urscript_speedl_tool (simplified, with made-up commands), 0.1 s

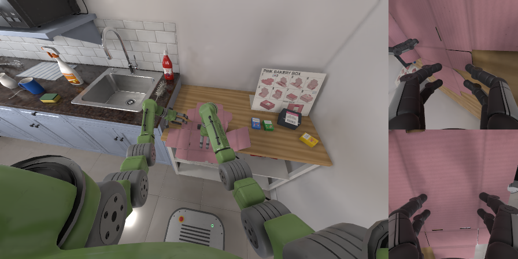R 71 699 450, 0 100 -1, -16 0 -99, 100, tips 18 -58 147, 18 58 146, -18 58 146, -18 -58 147. L -76 682 590, 68 70 20, -71 59 38, 44, tips 18 30 147, 18 -30 147, -18 -29 147, -18 30 147. Base. Camera 1537, 0 80 60, 100 0 0

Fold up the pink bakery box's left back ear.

right: speedl(in_tool([-0.006, -0.015, 0.054, 0.00, 0.00, -0.13]), a=5)
right: rq_move(52)
right: set_thumb([0.000, 0.000, 0.000])
right: set_index([0.000, 0.000, 0.000])
right: set_middle([0.000, 0.000, 0.000])
right: set_ring([0.000, 0.000, 0.000])
left: speedl(in_tool([0.000, 0.000, 0.000, 0.00, 0.00, 0.00]), a=5)
left: rq_move(165)
left: set_thumb([0.000, 0.000, 0.000])
left: set_index([0.000, 0.000, 0.000])
left: set_middle([0.000, 0.000, 0.000])
left: set_ring([0.000, 0.000, 0.000])
set_base([0.000, 0.000, 0.00])
